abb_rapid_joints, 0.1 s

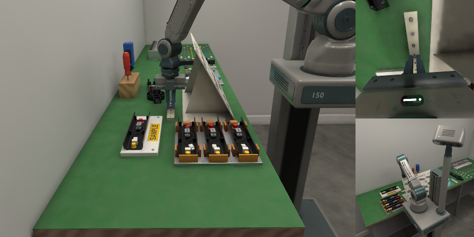R joints 91 56 -16 98 27 30 54, -61 -515 35, 0 0 -100, -2 100 0, 8. Torso joints 612. Base. Camera 995 -457 446, -91 -3 -40, -2 100 -1
MoveAbsJ [91.4,56.2,-16.1,97.6,27.4,30.1,54.0], vmax, fine, tool0;
g_MoveTo 8.0;
Set_torso [612.1];
Set_base [0.0,0.0,0.0];

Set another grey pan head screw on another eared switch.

MoveAbsJ [90.7,53.2,-16.4,98.6,25.3,31.9,56.2], vmax, fine, tool0;
g_MoveTo 0.0;
Set_torso [611.2];
